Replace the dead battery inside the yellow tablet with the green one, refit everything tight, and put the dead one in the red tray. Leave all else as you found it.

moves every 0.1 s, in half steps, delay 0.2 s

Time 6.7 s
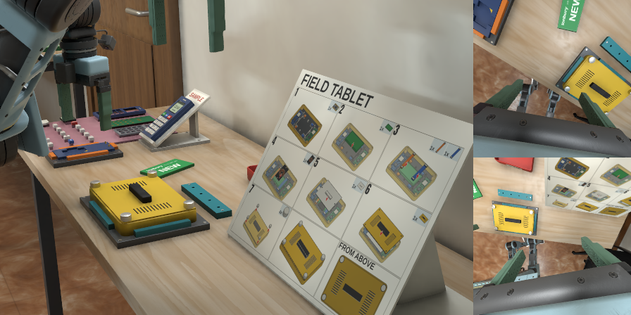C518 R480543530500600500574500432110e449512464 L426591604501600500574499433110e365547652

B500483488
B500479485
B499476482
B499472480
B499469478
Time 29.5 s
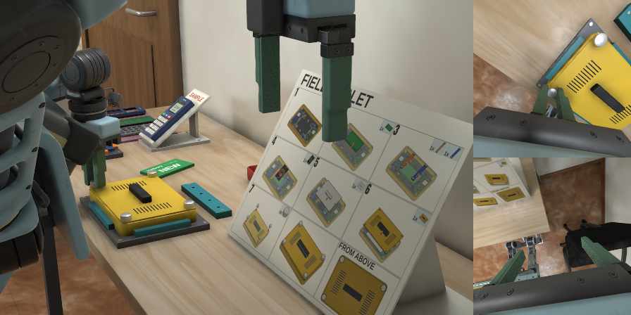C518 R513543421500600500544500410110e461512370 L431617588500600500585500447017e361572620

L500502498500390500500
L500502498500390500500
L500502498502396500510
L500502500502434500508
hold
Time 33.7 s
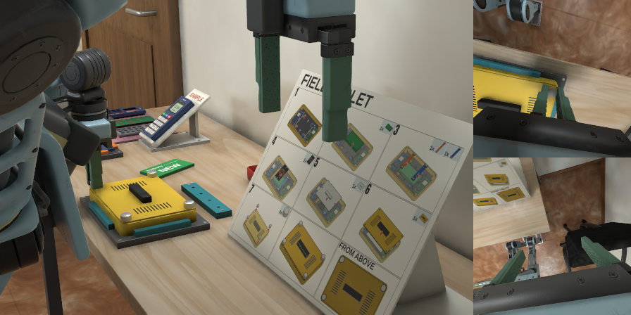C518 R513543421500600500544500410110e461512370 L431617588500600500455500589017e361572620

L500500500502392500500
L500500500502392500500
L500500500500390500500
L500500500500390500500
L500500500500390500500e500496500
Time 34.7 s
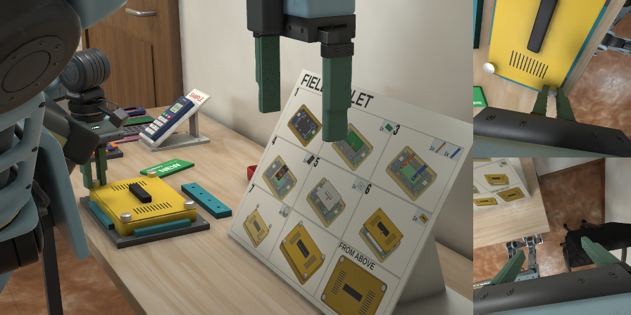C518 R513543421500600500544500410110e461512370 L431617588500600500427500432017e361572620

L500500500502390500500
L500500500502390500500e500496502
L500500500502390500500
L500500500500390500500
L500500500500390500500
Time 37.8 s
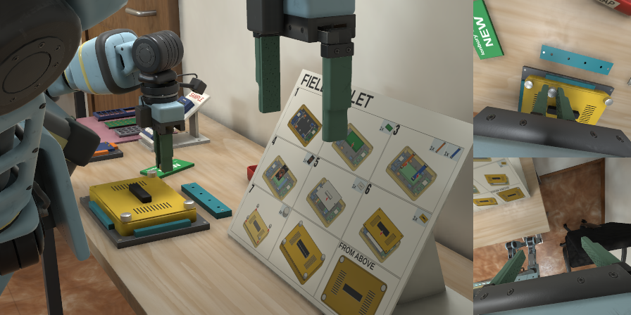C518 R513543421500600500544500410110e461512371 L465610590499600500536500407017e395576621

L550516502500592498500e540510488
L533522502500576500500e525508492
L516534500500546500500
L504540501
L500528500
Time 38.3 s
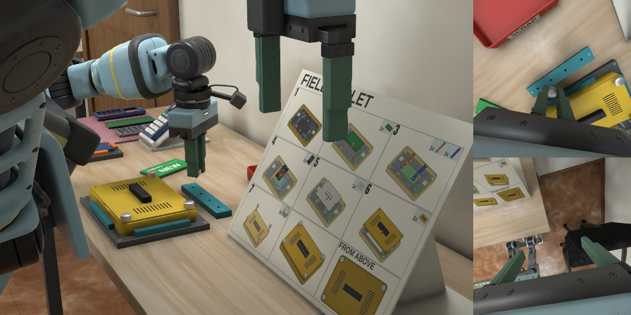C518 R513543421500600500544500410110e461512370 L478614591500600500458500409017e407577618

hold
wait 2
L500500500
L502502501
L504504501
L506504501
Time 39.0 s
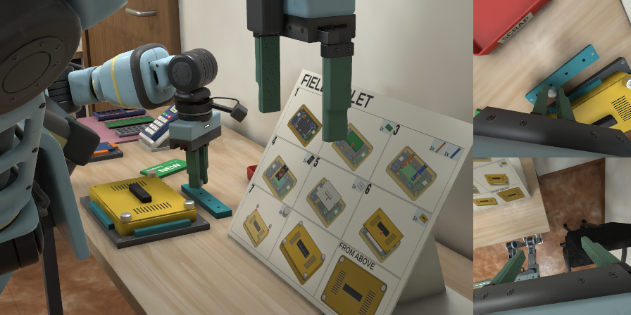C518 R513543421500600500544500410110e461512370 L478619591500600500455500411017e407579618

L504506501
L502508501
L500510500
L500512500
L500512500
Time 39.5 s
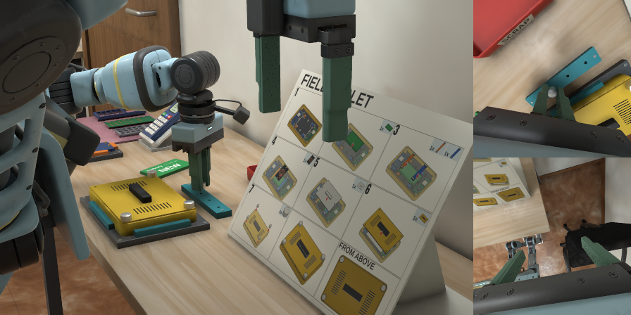C518 R513543421500600500544500410110e461512370 L479621591500600500455500411017e408579617

L500512500
L498508500
L498504500
hold
hold
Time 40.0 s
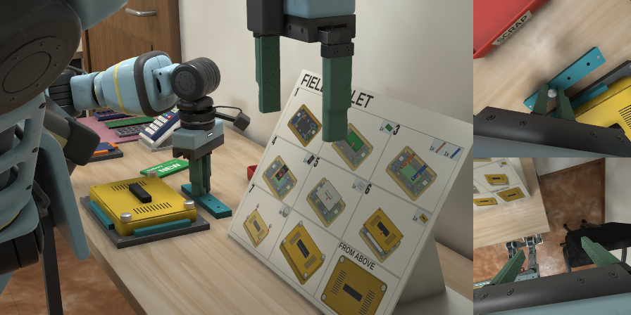C518 R513543421500600500544500410110e461512370 L479623591500600500455500411017e407581617

L500502500500500500512
hold
hold
hold
L500488500
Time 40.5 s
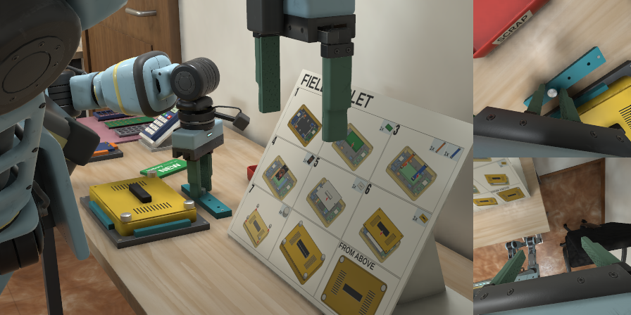C518 R513543421500600500544500410110e461512370 L479623591500600500455500410028e407581617

L500466500
L500450500500510500500
L498452500500526500500
L491462504500550500500
L481474507500578500500e487484505
L473480508500594500500e477486508
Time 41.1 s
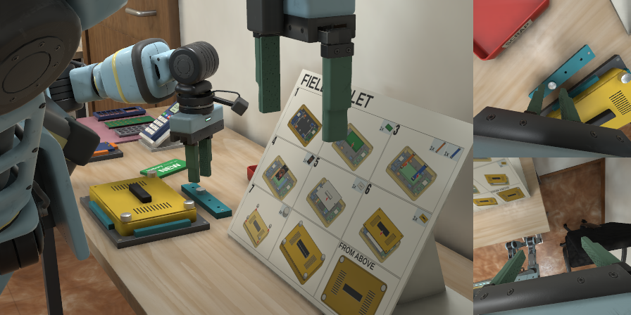C518 R513543421500600500544500410110e461512370 L479615591500600500448500415029e408578617

L465486510500598500500e467490510
L458492514499600502500e458494512
L456498515500600502500e457496510
L456498515500600500500e455498509
L458500512498598500500e456498506
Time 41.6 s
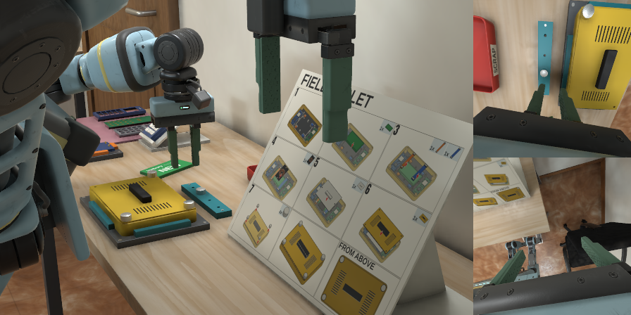C518 R513544421500600500544500410110e461512370 L471610594500600500402500481029e401575620

L458500514498598500500e454498507
L462502513500600500500e460498504
L465502510500600502500e466500502
L471502509500600502500e471498501
L477504508500594500500e474500502
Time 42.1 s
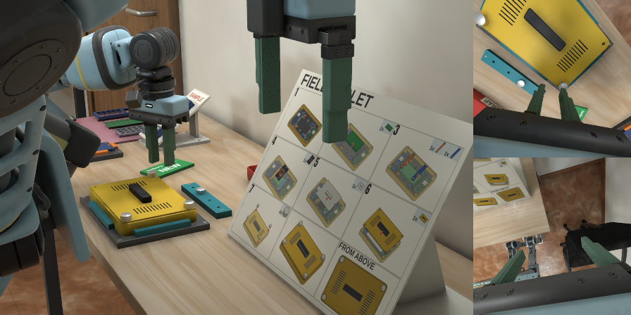C518 R513543421500600500544500410110e461512371 L460610598500600500425500566029e389574622

L483504506498580500500e480500501
L488504503498556500500
L496500501500526500500
hold
L500500500
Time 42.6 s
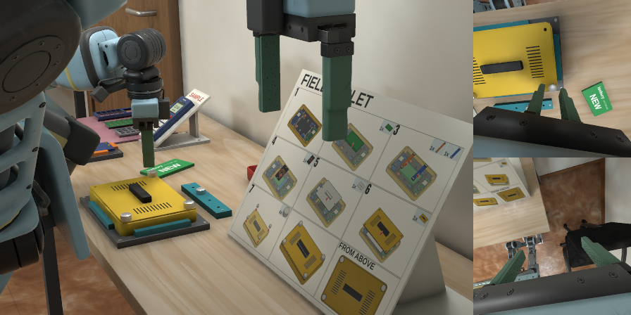C518 R513543421500600500544500410110e460511370 L455611599500600500492500600029e383574622

L500500500500500500500
hold
L500500500
L502506501
L507514502
L509520504
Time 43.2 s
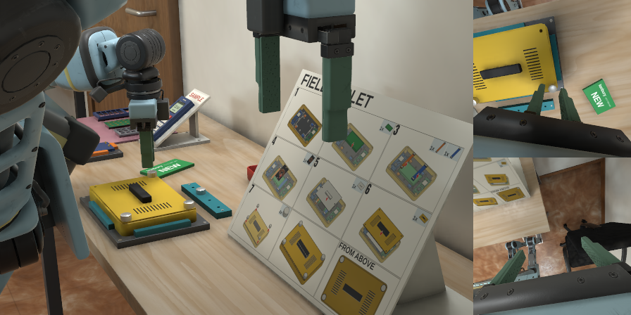C518 R513543421500600500544500410110e461512370 L454611599500600500495500600029e383574622

L505520503
L502518500
L500514498
L500510500
hold
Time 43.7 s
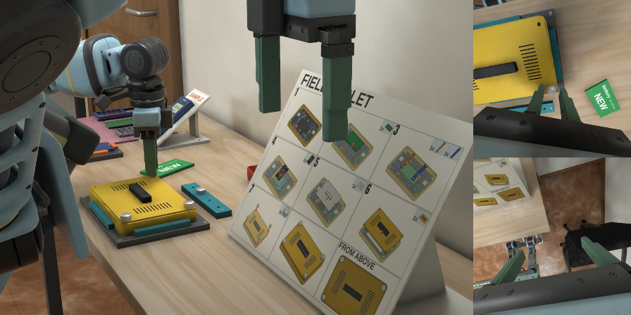C518 R513543421500600500544500410110e461512370 L456615600500600500495500600029e383576622

hold
L500500500500500500481
hold
hold
hold
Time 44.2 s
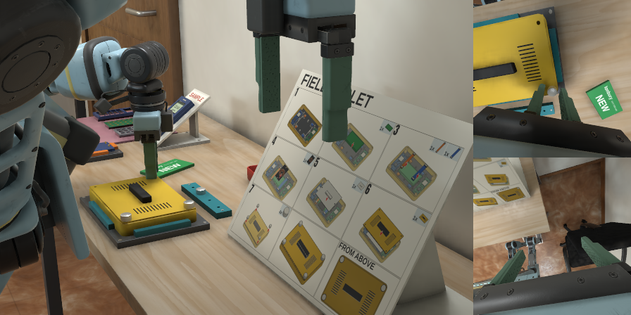C518 R513543421500600500544500410110e461512370 L456617600500600500495500600022e383576622

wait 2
L500500500500454500500
L500500500500408500500
L500500500500388500500e500498500
L500500500502386500500
L500500500502386500500
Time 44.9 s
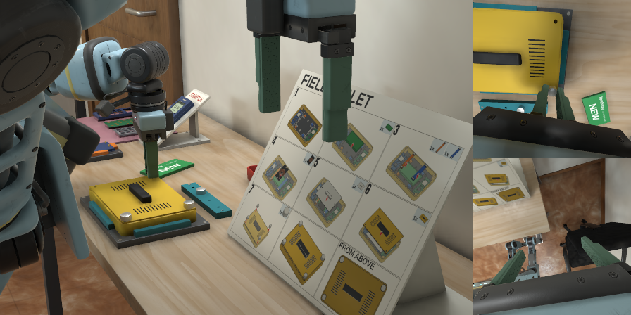C518 R513543421500600500544500410110e461512370 L456617600500600500463500593016e383576622

L500500500502388500500e500496500
L500500500500388500500
L500500500500386500500
L500500500500386500500
L500500500500386500500
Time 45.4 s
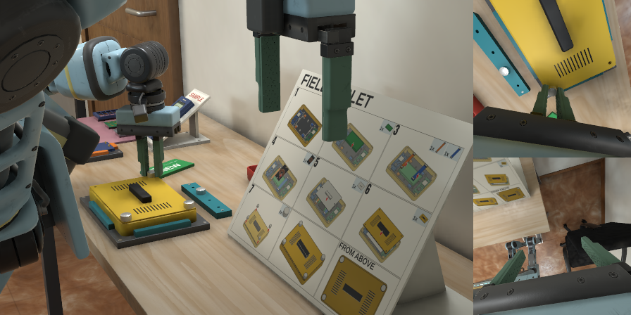C518 R513543421500600500544500410110e461511370 L456617600500600500401500515016e383576622

L500500500502386500500e500496502
L500500500502388500500
L500500500500388500500
L500500500500386500500
L500500500500386500500e500496500
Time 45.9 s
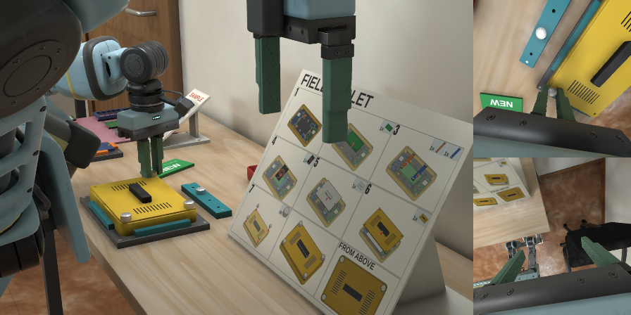C518 R513544421500600500544500410110e461512371 L456616600500600500438500422016e383576622

L500500500502388500500
L500500500502388500500
L500500500502386500500
L500500500502386500500
L500500500502386500500e500496500
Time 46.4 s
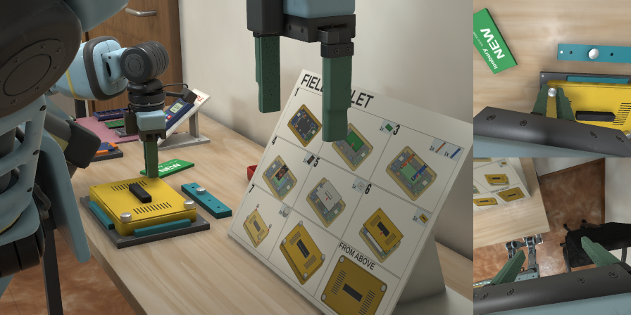C518 R513543421500600500544500410110e461512371 L456616600500600500537500407016e383576622

L500500500502388500500
L500500500502388500500
L500500500500386500500
L500500500500386500500e500496500
L500500500500388500500
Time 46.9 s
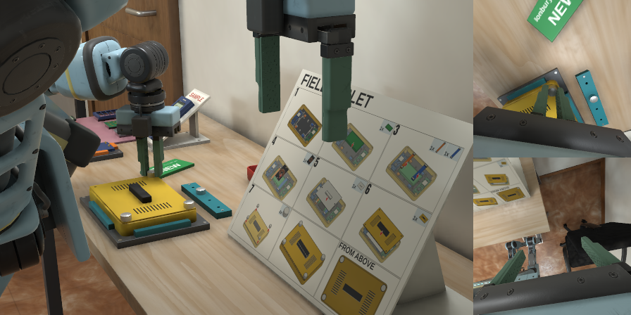C518 R513543421500600500544500410110e461512371 L456616600500600500599500486016e383576622

L500500500502396500510
L500500500502432500509
hold
hold
L500500500500508500500
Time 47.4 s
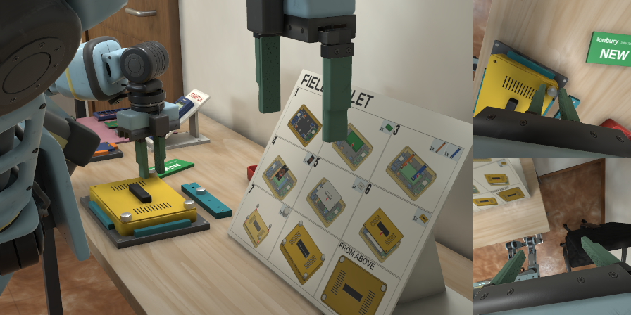C518 R513543421500600500544500410110e461512370 L456616600500600500572500569025e383576622

L500500500498546500500
L500500500498586500500
L500500500500606500500e500496500
L500500500500610500500
L500500500500610500500
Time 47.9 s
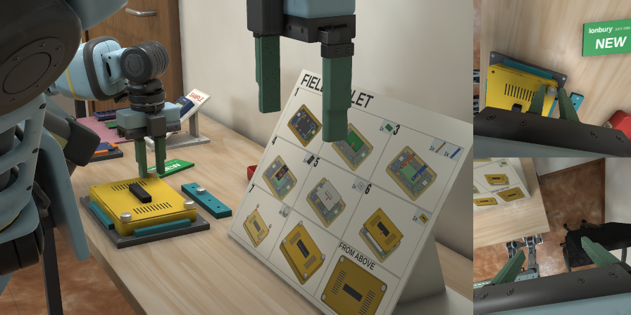C518 R513543421500600500544500410110e461512370 L456616600500600500590500544025e383576622

L500500500500610500500
L500500500500610500500
L500500500499612502500e500496500
L500500500499610502500
L502500500500610500500
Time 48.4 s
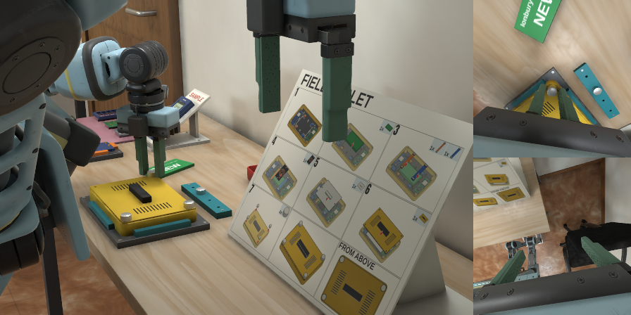C518 R513543421500600500544500410110e461512371 L456616600501600500585500447025e383576622

L500502500500610500500
L500500500500610500500
L500500500500610500500e500496500
L500500500500612500500
L500500500500610500500
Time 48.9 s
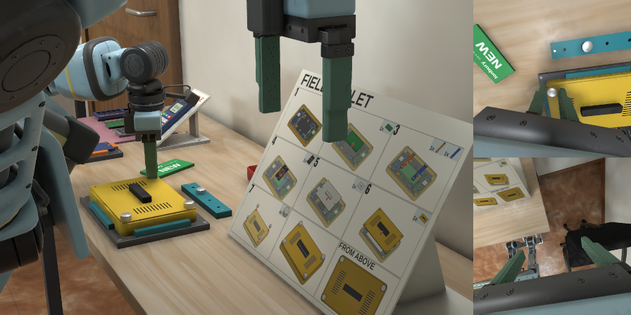C518 R513543421500600500544500410110e461511370 L456617600500600500499500400025e383576622

L500500500498610500500
L500500500499610502500e500496502
L500500500500610500500
L500498500500610500500
L500500500500610500500
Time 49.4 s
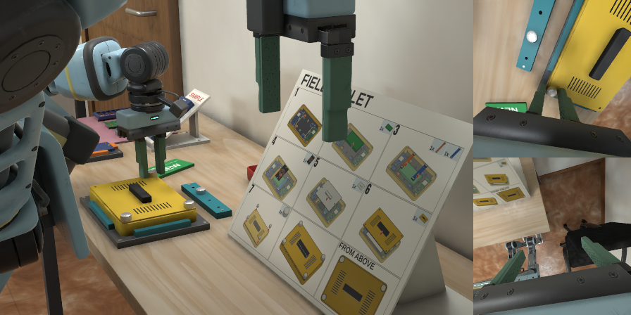C518 R513543421500600500544500410110e461512370 L456617600500600499414500449025e383576622

L500502500500610500500
L500500500500610500500e498496500
L500498500500612500500
L500498500500604500500
L500502500498566500500
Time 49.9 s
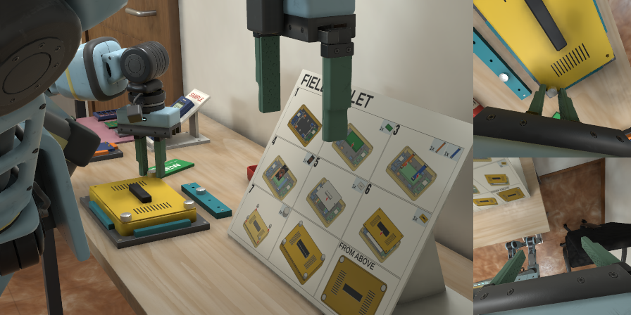C518 R513543421500600500544500410110e461512371 L456617600500600500411500546025e383576622

hold
L500500500
L500498500500500500484
hold
L500500500
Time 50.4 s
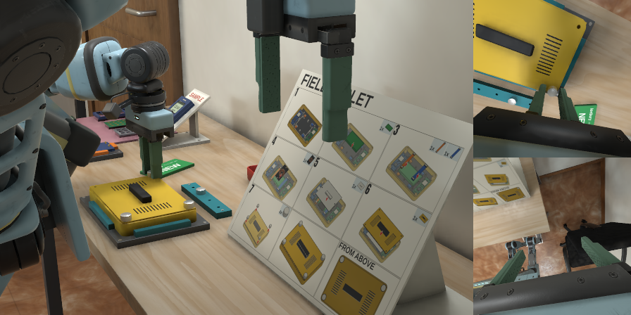C518 R513543421500600500544500410110e461512371 L456617600500600499445500583025e383576622

hold
L500500500502492500500
L500500500502454500500
L500500500500412500500e500496500
L500500500500394500500
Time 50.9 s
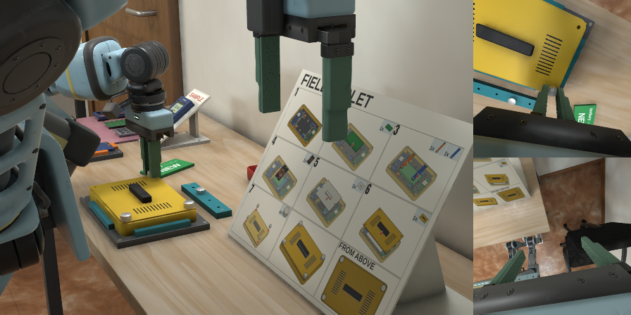C518 R513543421500600500544500410110e461512371 L456616600500600500443500582016e383576622

L500500500500390500500
L500500500502390500500
L500500500502390500500e502496500
L500500500500390500500
L500500500500390500500
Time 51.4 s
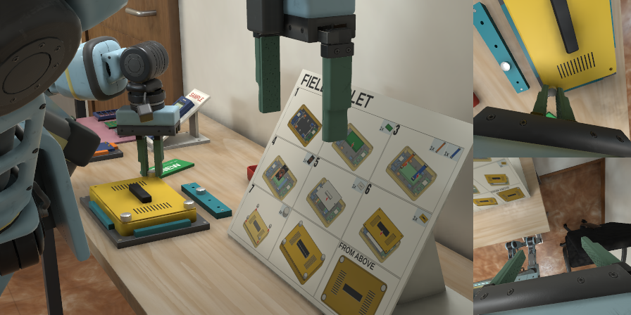C518 R513543421500600500544500410110e461512371 L456616600500600500400500505016e383576622

L500500500500388500500
L500500500500388500500
L500500500500390500500e500496500
L500500500500390500500
L500500500500390500500
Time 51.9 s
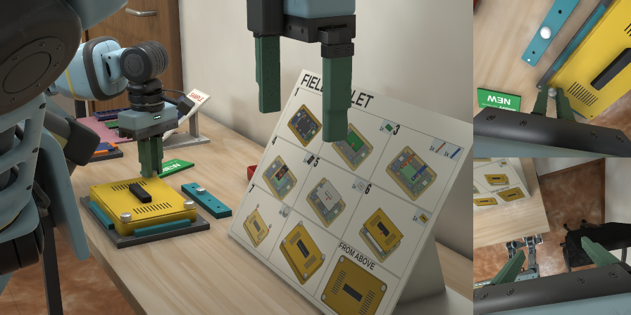C518 R513543421500600500544500410110e461512370 L456616600500600500444500417016e383576622

L500500500502390500500
L500500500502390500500e500498500
L500500500502390500500
L500500500502390500500
L500500500502390500500
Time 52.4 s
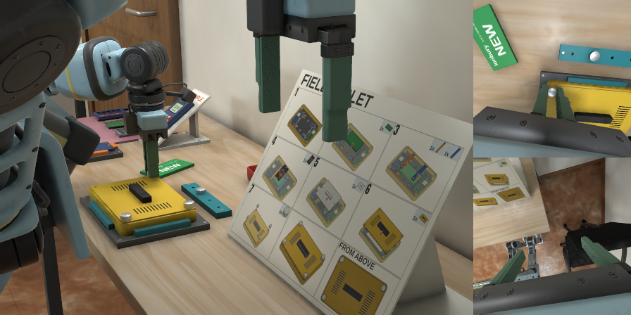C518 R513543421500600500544500410110e461511370 L456616600500600500550500414016e383576622

L500500500500390500500e500498500
L500500500500390500500
L500500500502390500500
L500500500502388500500e500496502
L500502500500390500500
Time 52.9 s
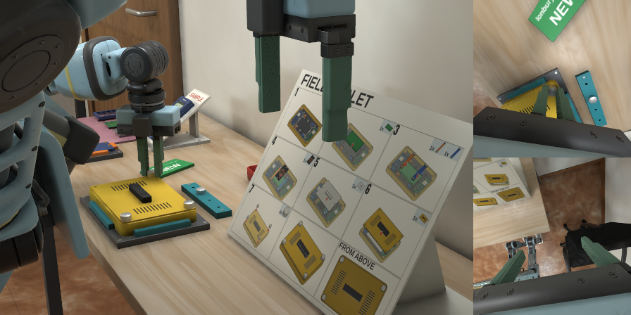C518 R513543421500600500544500410110e461511370 L456616600500600500599500488016e383576622

L500502500500398500510
L500502500500434500509
hold
hold
hold
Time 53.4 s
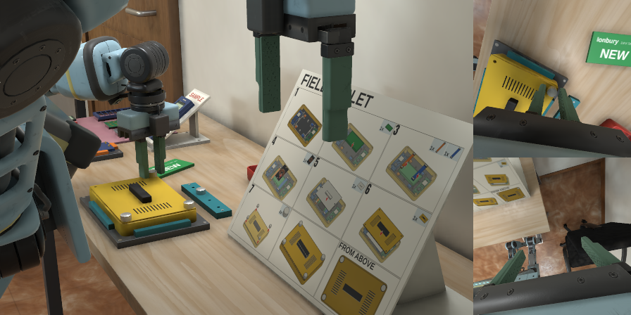C518 R513543421500600500544500410110e461512371 L456617600500600500571500570025e383576622

L500500500500500500500
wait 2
L500500500500546500500
L500500500500592500500
L500500500500608500500e498496499
L500500500500610500500
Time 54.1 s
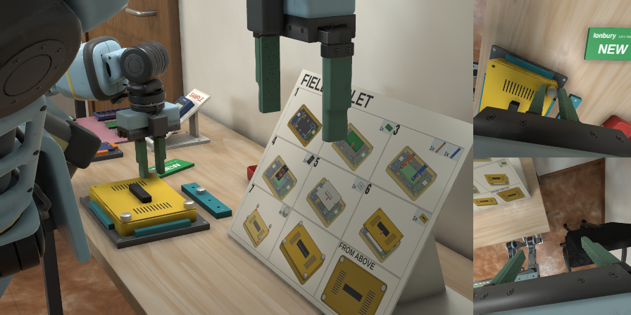C518 R513543421500600500544500410110e461512371 L456617600500600500590500544025e383576622

L500500500500610500500
L500502500499610502500
L500498500499610502500
L500498500500610500500e499492502
L500500500500610500500
